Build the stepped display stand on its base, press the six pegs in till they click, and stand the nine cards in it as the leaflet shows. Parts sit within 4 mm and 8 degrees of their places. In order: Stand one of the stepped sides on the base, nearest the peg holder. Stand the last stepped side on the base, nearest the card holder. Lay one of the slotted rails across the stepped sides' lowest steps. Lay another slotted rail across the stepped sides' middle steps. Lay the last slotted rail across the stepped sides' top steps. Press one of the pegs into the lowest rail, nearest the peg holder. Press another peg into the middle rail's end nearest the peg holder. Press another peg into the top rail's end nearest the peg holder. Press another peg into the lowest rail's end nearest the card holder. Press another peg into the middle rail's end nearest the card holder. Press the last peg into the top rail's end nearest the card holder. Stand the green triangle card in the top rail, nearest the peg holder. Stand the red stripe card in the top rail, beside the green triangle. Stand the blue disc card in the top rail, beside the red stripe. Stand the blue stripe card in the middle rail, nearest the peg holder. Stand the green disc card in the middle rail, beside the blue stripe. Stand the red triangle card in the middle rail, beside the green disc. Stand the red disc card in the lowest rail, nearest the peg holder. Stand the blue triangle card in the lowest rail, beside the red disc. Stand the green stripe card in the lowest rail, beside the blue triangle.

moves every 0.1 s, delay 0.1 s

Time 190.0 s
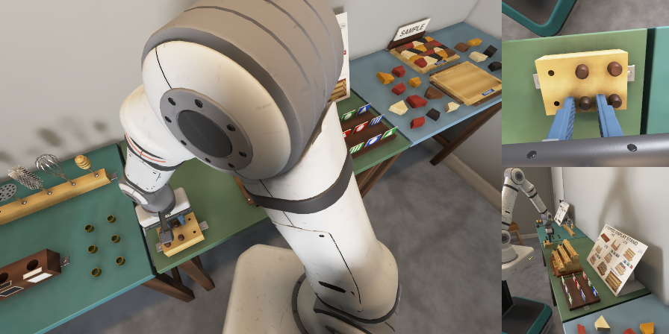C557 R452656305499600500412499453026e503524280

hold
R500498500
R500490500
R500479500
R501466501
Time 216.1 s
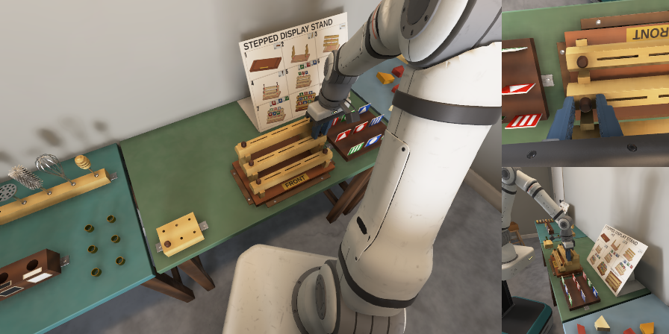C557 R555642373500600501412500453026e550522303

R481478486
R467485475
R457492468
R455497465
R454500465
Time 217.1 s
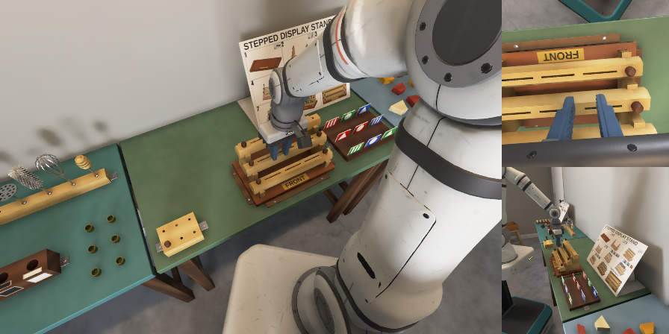C557 R522635348500600501412501453026e539514279

R454502465
R453502465
R453503465
R453503465
R453503465
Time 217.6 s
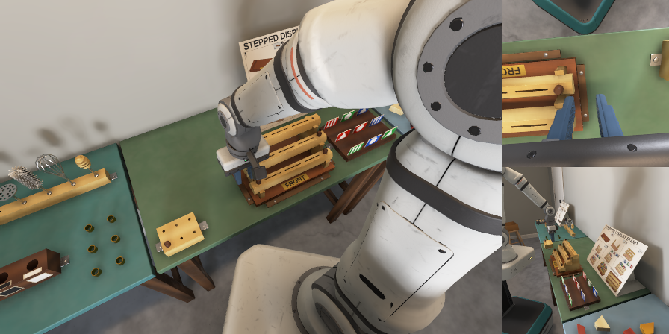C557 R496636328500600501412500453026e535513273

R453503465
R453503466
R453503466
R453505465
R453508465
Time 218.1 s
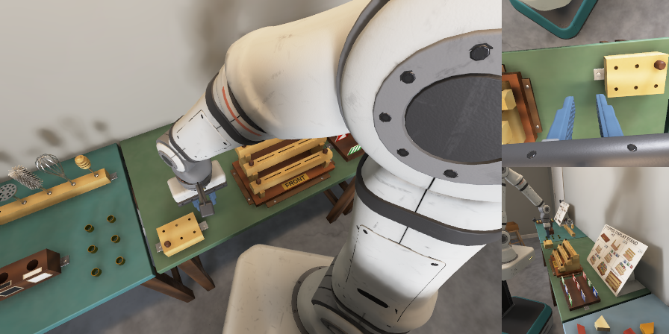C557 R472637310500600501412500453026e527514271

R455515467
R458523470
R468531477
R480535485
R491531494
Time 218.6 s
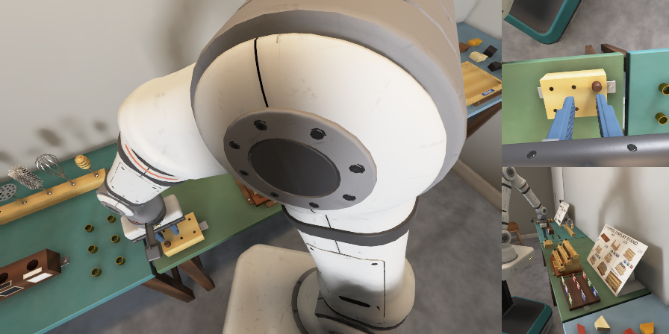C557 R452647294500600500412500453026e510519271

R497523498
R499512500
hold
hold
hold
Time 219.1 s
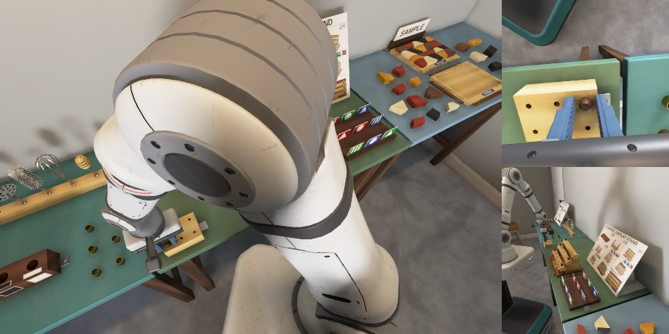C557 R449656292499600500412499453026e501523273

R500500500500500500474
hold
hold
hold
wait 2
R500494500
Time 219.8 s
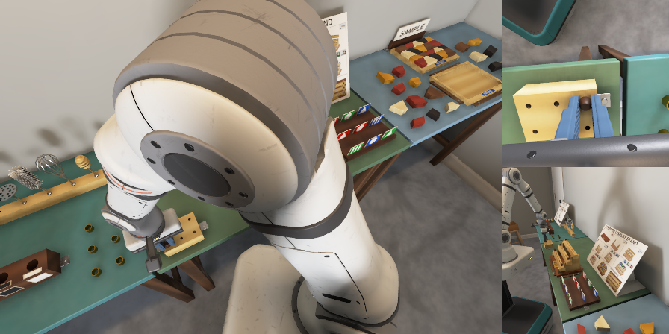C557 R449657292499600500412499453014e501523273

R500483500
R501469501
R502456502
R507450506
R515449513
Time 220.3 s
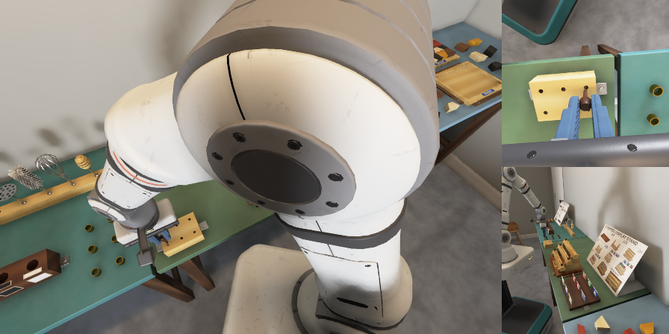C557 R450642292499600500412499453014e510519271

R524455521
R532464528
R538476534
R542486537
R543492539
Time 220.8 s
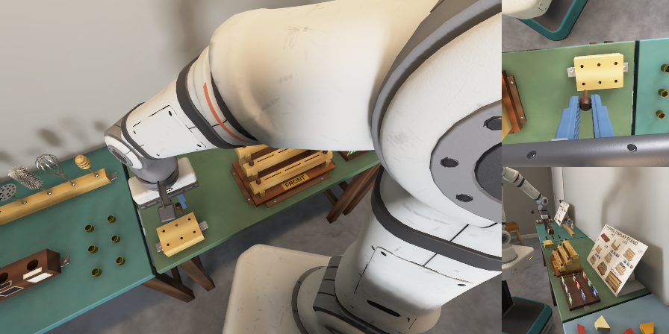C557 R462624304498600500412498453014e529513267

R544495539
R544496539
R544497539
R544497540
R544497540
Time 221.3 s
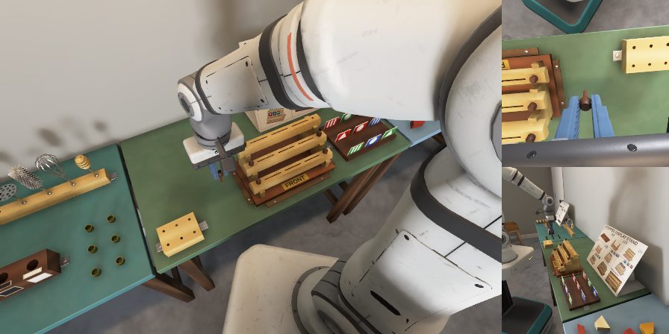C557 R487621325498600500412498453014e538512266

R545497540
R545497540
R544497540
R544497540
R544497540
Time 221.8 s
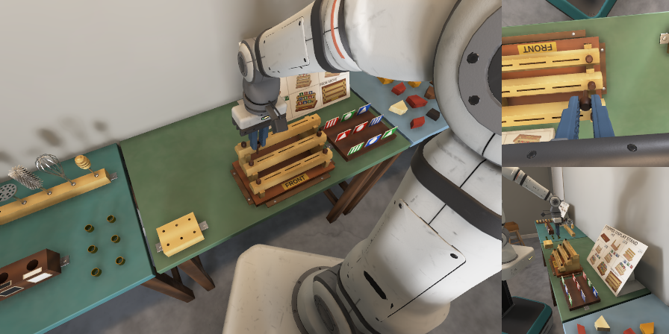C557 R509619346499600500412499453014e540512271

R545497540
R544497540
R544497540
R544498540
R545500540
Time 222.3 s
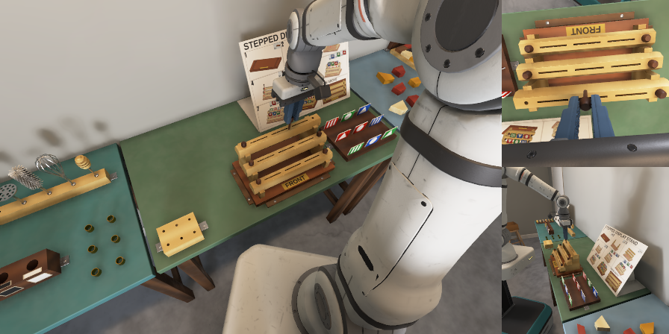C557 R531616366499600500412499453014e542514283

R542504537
R537508533
R527512525
R515516514
R505514505
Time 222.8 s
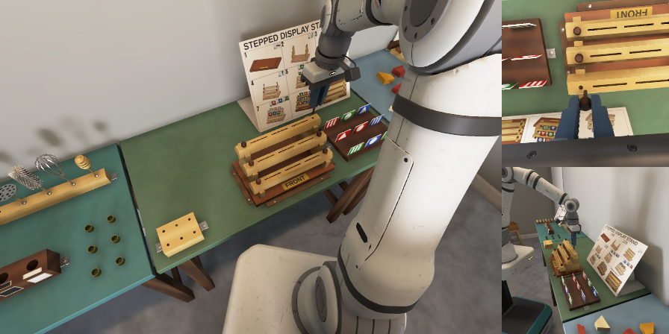C557 R549620382499600500412500453014e547520298

hold
R500502500
R500500500
hold
R500501500
R500503500501500501500
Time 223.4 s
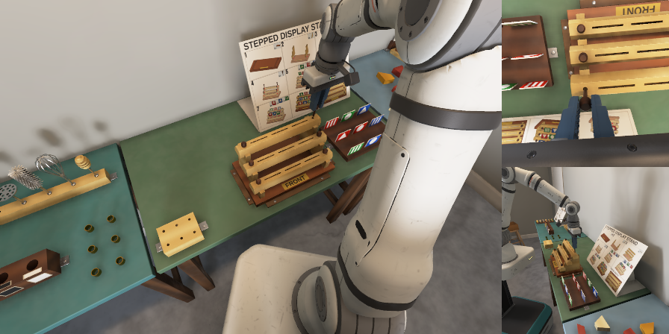C557 R550623382500600501412500453014e548521300

R500505499
R501506499
R500506500
R500506500
R500506500
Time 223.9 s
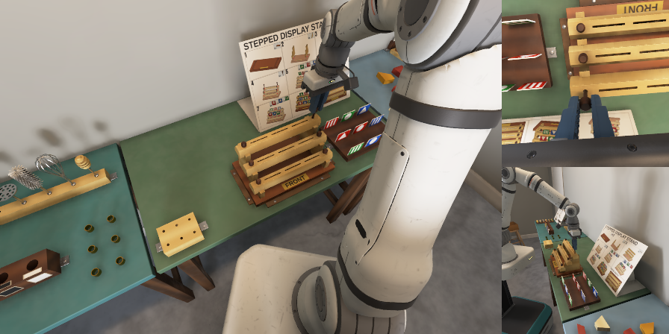C557 R550625382499600501412500453014e548521301

R500506500
R500506500
R500506500
R500506500
R500508500
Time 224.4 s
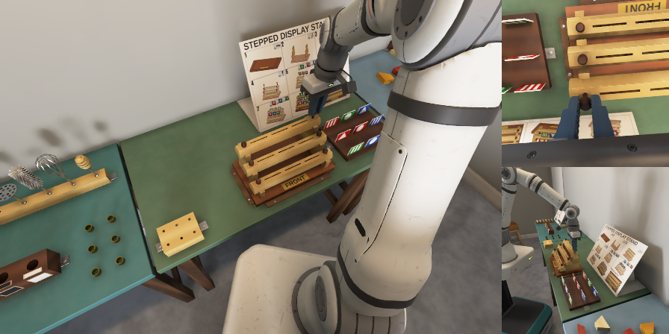C557 R550628383499600502412500453014e548522302

R500507500
R500507500
R500509500
R500510500
R500511499
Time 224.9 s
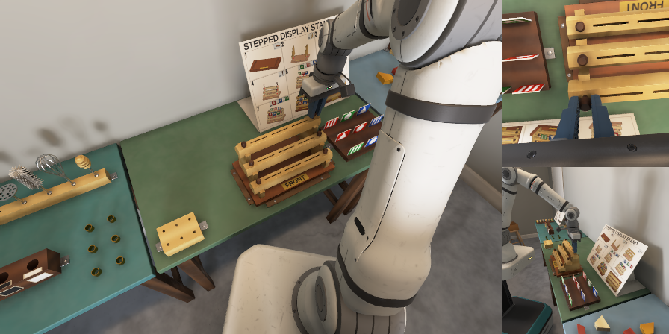C557 R550630383499600502412500453014e548522304

R500512499
R500510499
hold
hold
hold
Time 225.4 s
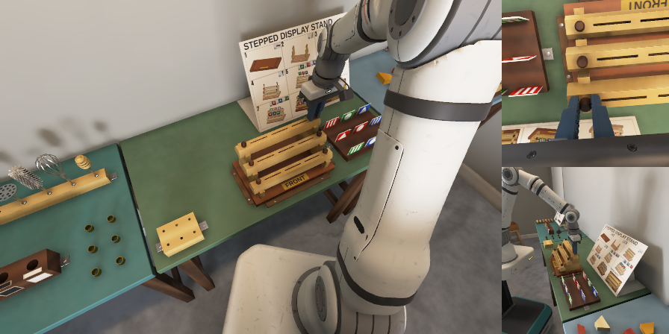C557 R550633383499600502412500453014e548523305

hold
R501504500
R501505500
R500506499
R500506499
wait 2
R501503500499500500512
R501501499
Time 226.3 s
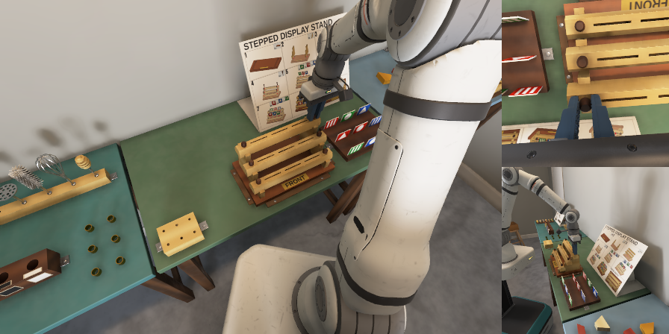C557 R550633383499600502412500453014e548523305

hold
R500501499500500500500
R500501500
hold
hold
R502490500
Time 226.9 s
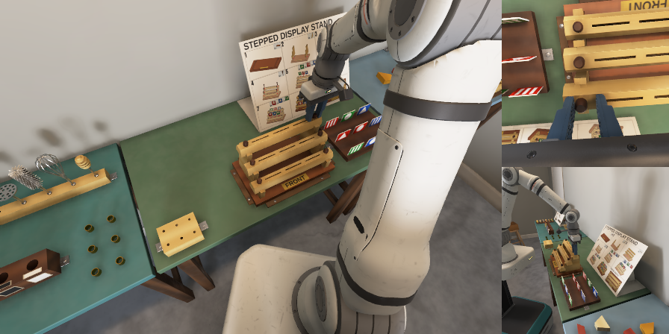C557 R550633382499600501412500453026e548523305

R507481500500501500491
R523480502500508500500
R539487503500516500500
R549495505500523500500
R550500504500528500500
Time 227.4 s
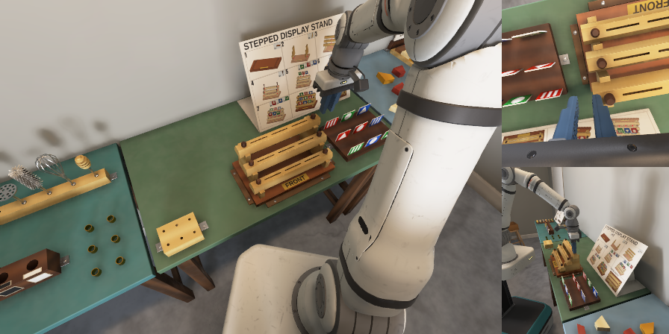C557 R561626383499600502406500467017e551522302

R549503505500530500500
R549505505499531500500
R549505505499531499500
R549505504500531499500
R548506504500531499500
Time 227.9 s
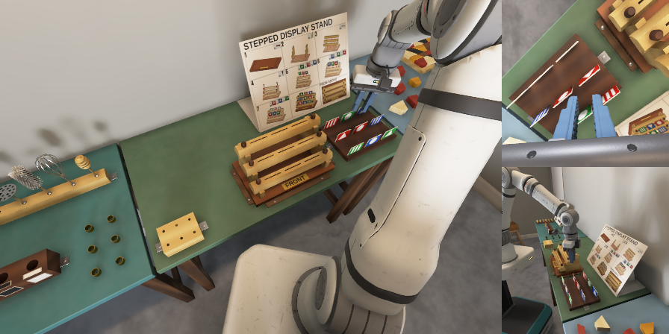C557 R586628386500600501402499520017e561525307

R548507504500531500500
R548510505500530500500
R547513505500530500500
R544520504500531499500
R539526504500530499500
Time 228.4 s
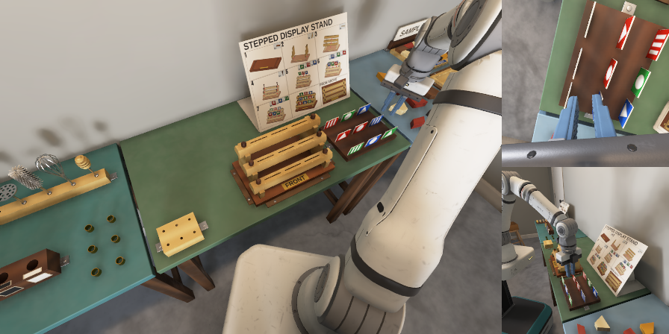C557 R611633389499600501427499569017e573532313

R530533503500524500500
R520536502500517500500
R510531500500509499500
R503522500
R500511500501501500500
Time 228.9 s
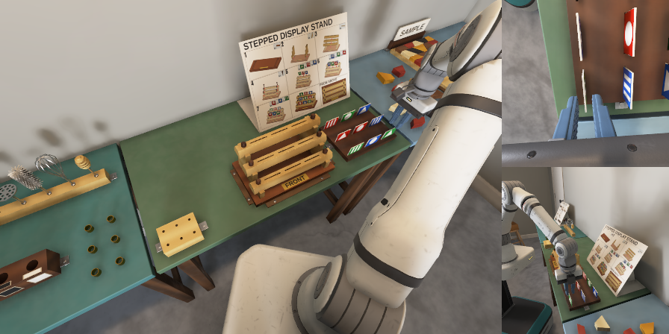C557 R623649390500600500453500588017e583542320

hold
R500500500500500500500
hold
R500501500
R500508499
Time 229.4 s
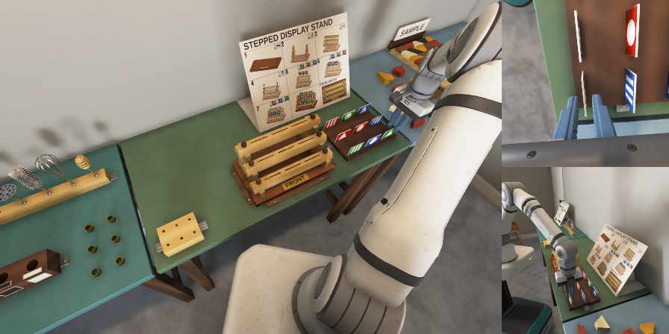C557 R623651390500600501453499588017e583543321

R500516498
R500519499
R500515500
R500508500
hold
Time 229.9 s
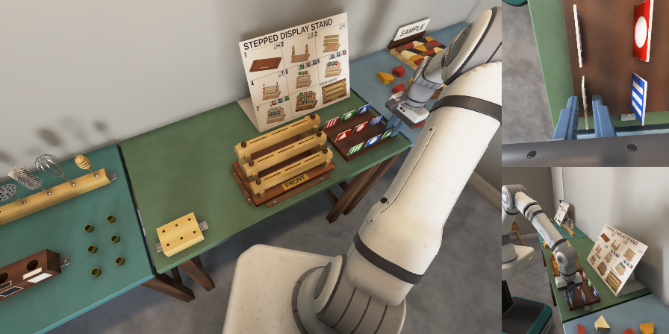C557 R623657389500600501453499588017e585546323

hold
R500500499500500500484
hold
hold
hold
hold
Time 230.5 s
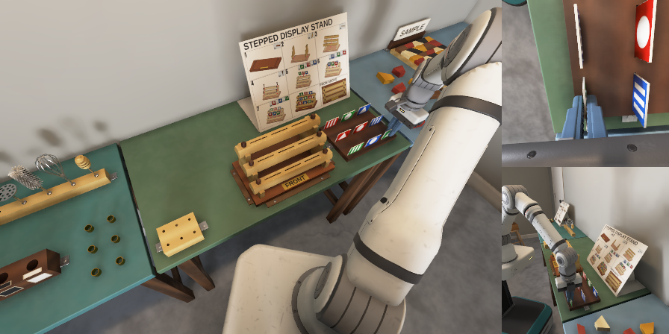C557 R623658389500600501453499588002e585546323

hold
hold
hold
R500489500
R499478500
R496463499
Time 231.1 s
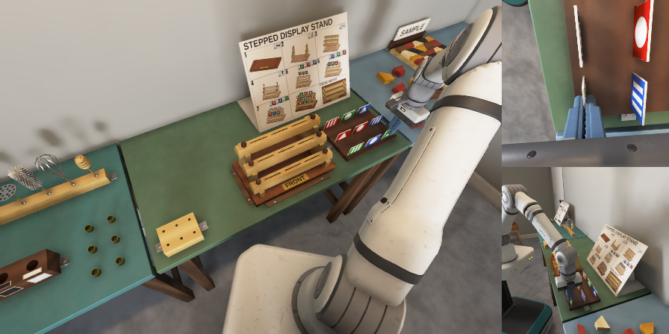C557 R623657389500600501453499588001e584546323

R491455498
R483451496
R473454493500500499500
R463462490501500499500
R456470489501500499500
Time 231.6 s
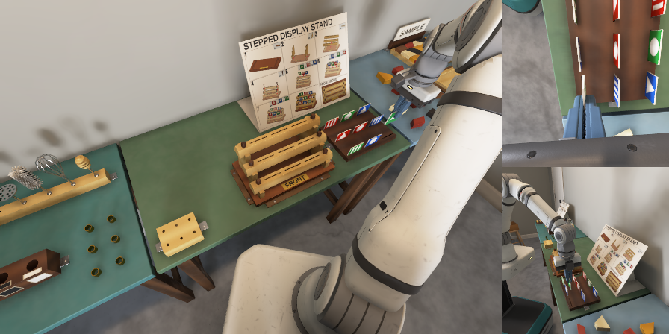C557 R614633387501600501453499588001e577535314

R451480488500500499500
R448487488500500499500
R446492487500500499500
R446493486501500499500
R446493486
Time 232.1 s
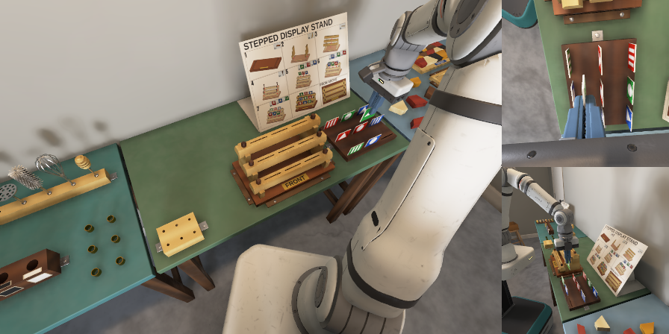C557 R591626381503600503453499588001e562523303

R446493486500500499500
R447494487500500499500
R446494487
R446494487501500500500
R446493487501500499500
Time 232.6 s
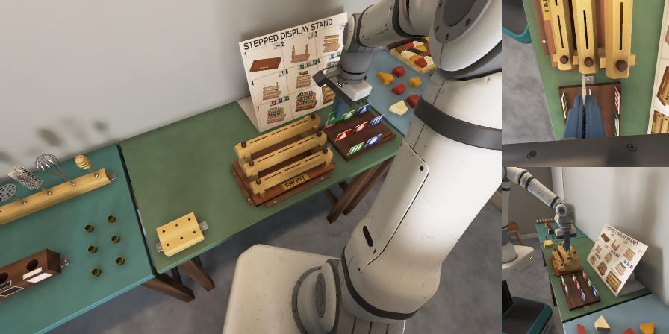C557 R560622374505600504453499588001e550517293

R446494487
R446494487500500499500
R447494486
R446494486500500500500
R446496487500500500500
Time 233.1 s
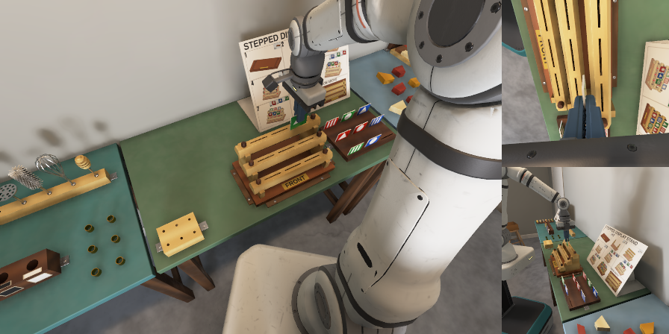C557 R535619367508600505453499588001e542515285

R447498488500500499500
R452503489
R460508490
R476512494
R490514498
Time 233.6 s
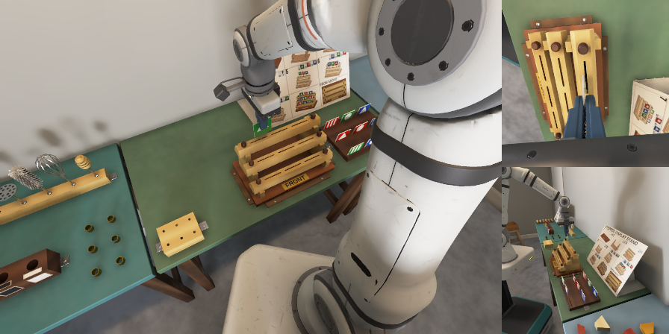C557 R509620360509599505453500588001e535515284

R498510500
hold
hold
hold
R500500500
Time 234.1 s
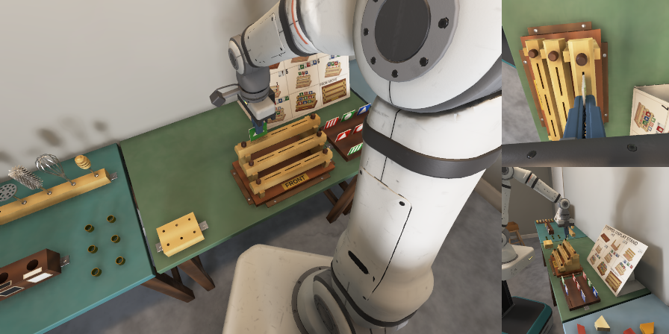C557 R507624360508600505453500588001e534516286

R500502499
R501505499
R501505499
R500503501501499500500
R499501502
R498501502500500500500
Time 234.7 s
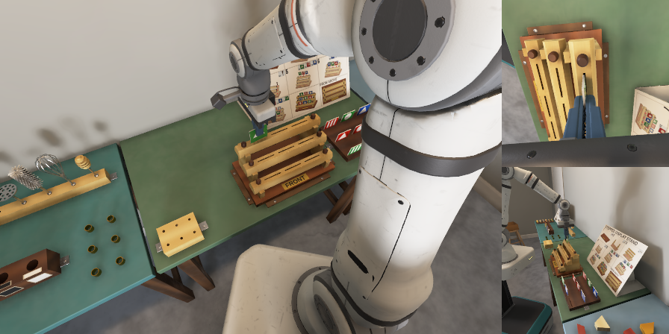C557 R508625360508600505453499588001e534516286

hold
R499501499
R500501498500500501500
R501503499500500502500
R501504501499500504500
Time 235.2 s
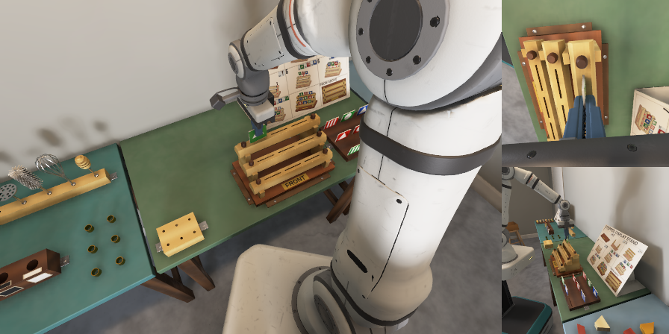C557 R507626360508600505453499588001e534516286

R501505501498500505500
R501506501497500505500
R502506501497500504500
R502504501498500503500
hold
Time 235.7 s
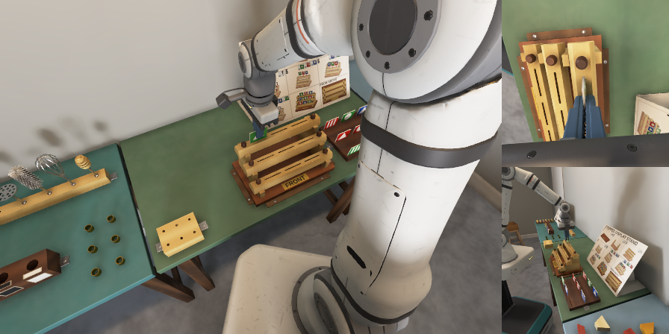C557 R508628360501600502453499588001e534517289

R500500499500500501500
hold
R500499500500500500515
hold
hold
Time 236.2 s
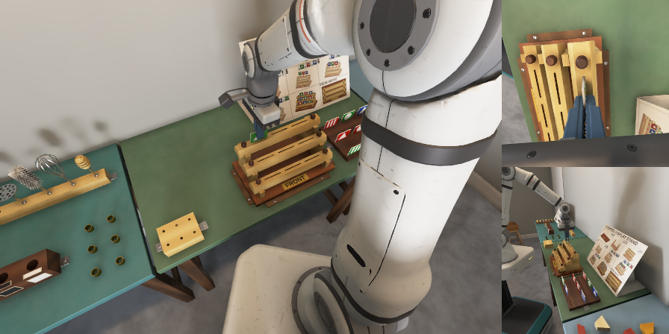C557 R508629360499600501453499588001e535517289

hold
hold
hold
hold
hold
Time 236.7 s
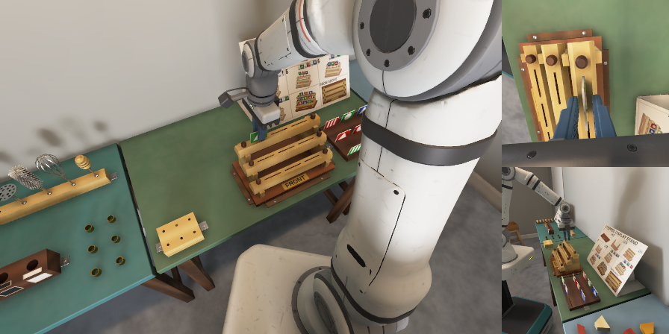C557 R508629361499600501453499588016e535517289

hold
R500490500
R502480501
R513476508
R527480516
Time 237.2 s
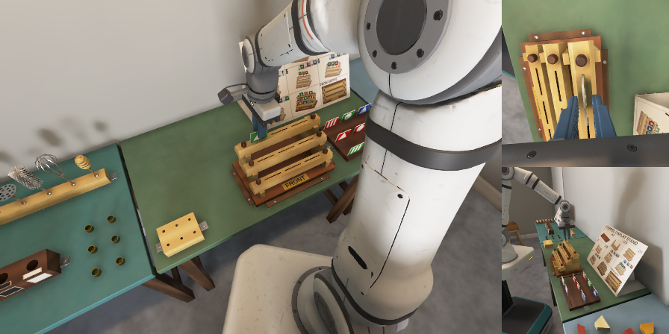C557 R508625361499600501453499588016e535516287

R539489523
R544498526
R546505528
R547508529
R548508528
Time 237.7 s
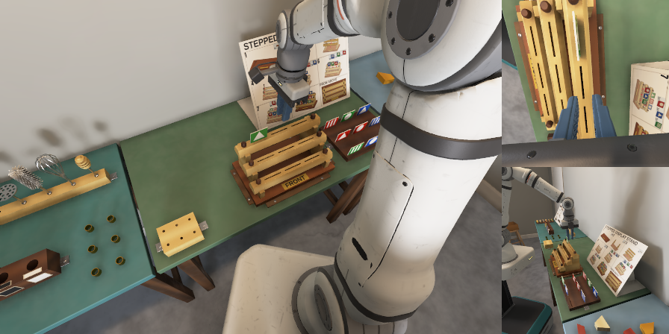C557 R527620372499600501453499588016e541517291

R547509528
R547509528
R547510528
R546513527
R545517527
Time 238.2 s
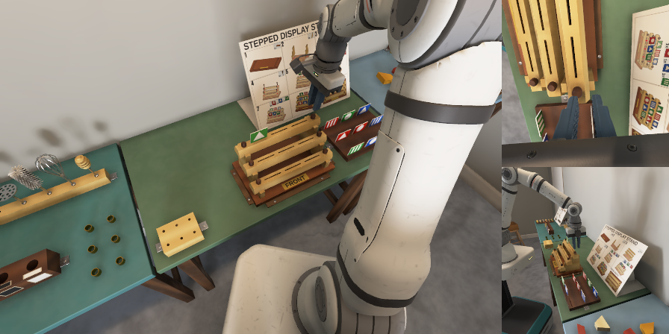C557 R551625387499600500453499588016e548523304

R541525525
R537532522
R528541517
R520546512
R511546507
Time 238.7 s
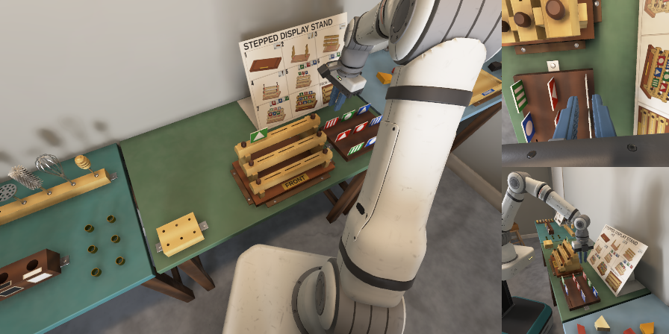C557 R571639399499600500453499588016e557533319

R505541503
R501531500
R500521499
R500510500
hold
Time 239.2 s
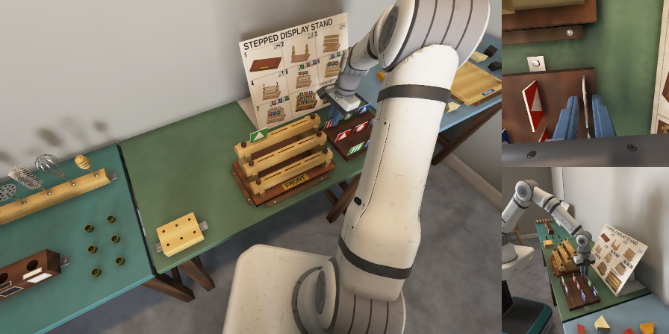C557 R574657401500600501453499588016e560542328

hold
hold
hold
R500500500500500500484
hold
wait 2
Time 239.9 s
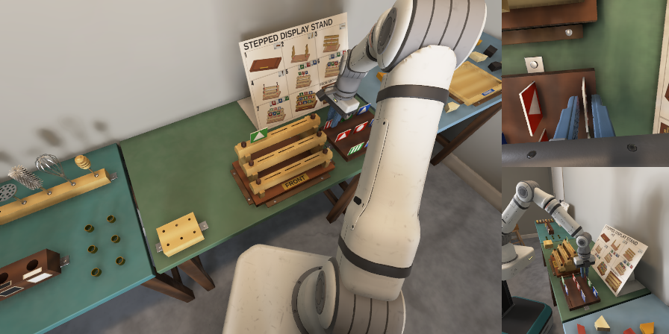C557 R574658401500600501453499588011e560542329

R500499499
hold
R500498500
R500489500
R499477500
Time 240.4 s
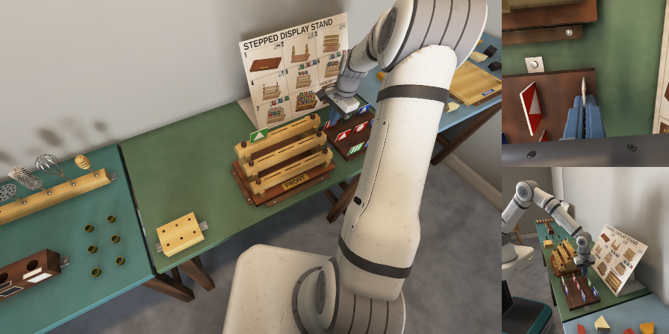C557 R574658401500600501453499588001e560542328

R496461499
R491452498500500499500
R481449497501500498500
R471452495501500498500
R461459493501500498500
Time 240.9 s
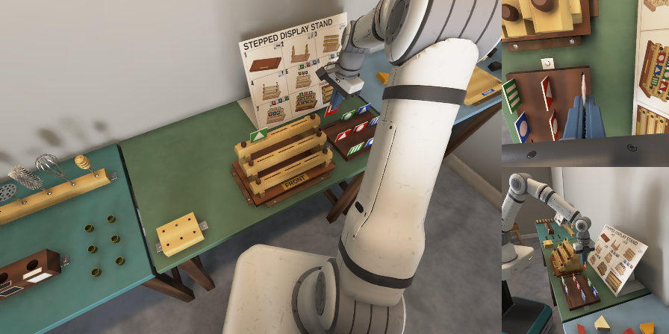C557 R570639400501600502453499588001e557534320

R454467492501500498500
R448477490501500498500
R446483487501500498500
R452487476
R458488465500500498500
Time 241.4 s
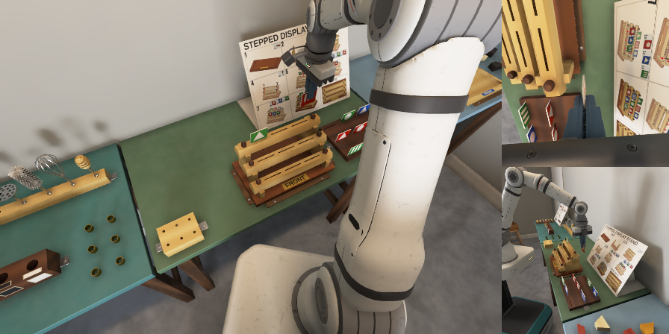C557 R547623395505600504453499588001e545525309

R463489457501500498500
R465492455501500498500
R470497457
R475503464
R484510477500500500500
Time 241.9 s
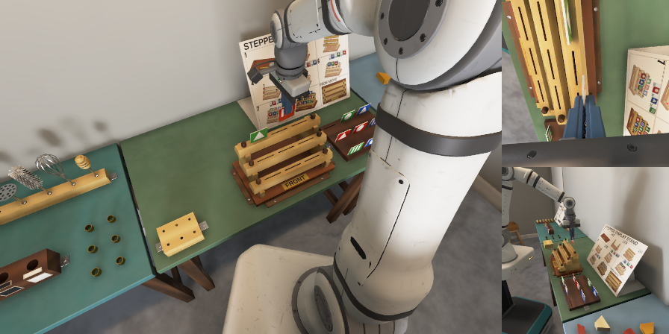C557 R526619373508600506453499588001e539517291

R492514489
R498510497
hold
R500500500
hold
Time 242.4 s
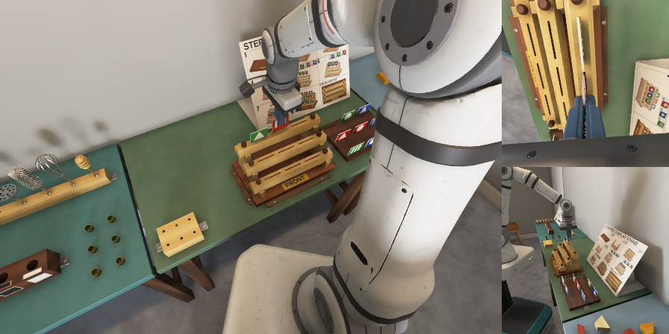C557 R523623368508599506453499588001e538516289

hold
R500502500
R500504500
R500506500
hold
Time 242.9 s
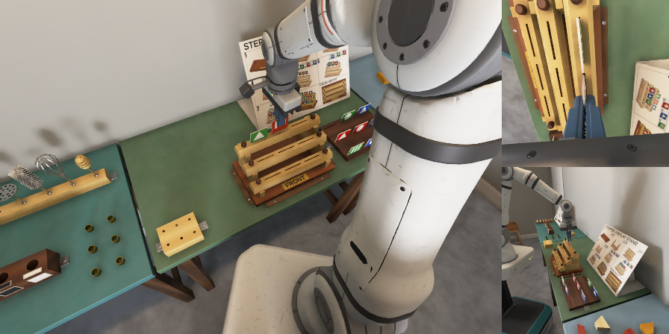C557 R523625368508600506453499588001e538516289

R500501501
R499500502
hold
R499500500
R499501498
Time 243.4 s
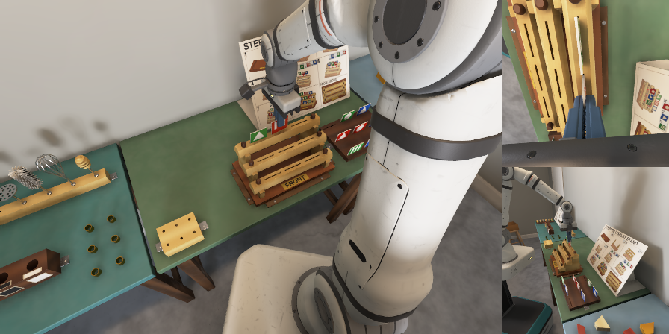C557 R523625369508600505453499588001e538517290

R500503498499500502500
R501504500499500504500
R502505501498500504500
R501505501498500504500
R501505501497500505500
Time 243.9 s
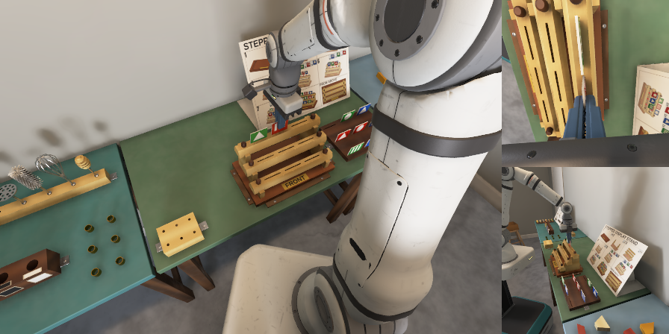C557 R523627368504600503453499588001e538517291

R501504501498500504500
R501503500499500502500
hold
R500500500
hold
R500499500500500500515
